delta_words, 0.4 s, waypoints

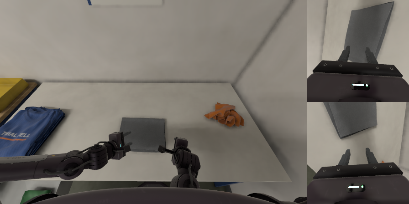R 116 615 218, -1 82 57, 20 -56 80, 48. L -129 599 249, 36 69 62, 12 63 -77, 48. Base. Head 0 50. Camera 1515, 0 77 64, 100 0 0

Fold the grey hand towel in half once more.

R left 14 away 5 tipnear 2 cw 21 tipleft 16 L right 27 up 7 away 36 tipnear 7 ccw 19 tipright 4 B500500500
